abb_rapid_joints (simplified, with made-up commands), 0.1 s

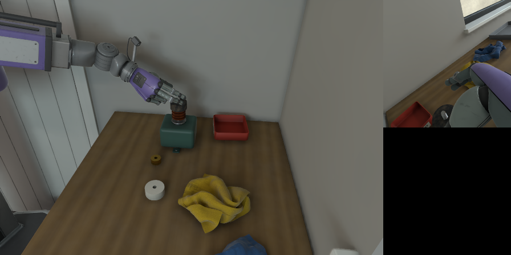R joints -48 74 25 -67 -39 150, 570 424 950, 53 63 -57, 76 -65 -1, 84, tips 15 -2 122, 24 96 121, 6 97 123, -9 31 78, -18 32 70. Torso joints 694. Camera 938 -260 1353, -34 75 -57, 91 42 1
MoveAbsJ [-48.3,73.8,25.4,-66.7,-39.4,150.3], v10, fine, tool0;
g_MoveTo 83.7;
Set_thumb [15.3,-2.2,122.2];
Set_index [24.1,95.8,121.5];
Set_middle [6.5,97.3,123.3];
Set_ring [-8.6,31.3,78.5];
Set_little [-18.3,32.4,70.5];
Set_torso [693.7];

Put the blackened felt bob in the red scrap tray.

MoveAbsJ [-48.2,73.8,25.0,-66.5,-39.3,150.2], v20, fine, tool0;
g_MoveTo 81.1;
Set_thumb [15.3,-3.7,122.2];
Set_index [21.6,98.8,121.0];
Set_middle [5.0,82.8,121.3];
Set_ring [-8.5,31.0,77.2];
Set_little [-17.8,32.9,70.8];
